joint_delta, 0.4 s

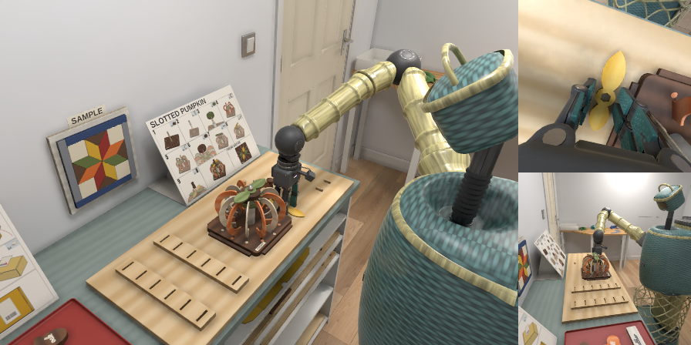R joints 128 48 58 132 -73 -72 75, 535 -151 36, 1 0 -100, 1 100 0, 40. Torso joints 462. Camera 37 721 803, 48 -69 -54, -82 -58 2

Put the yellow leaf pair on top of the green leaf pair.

R499499499500498502501460
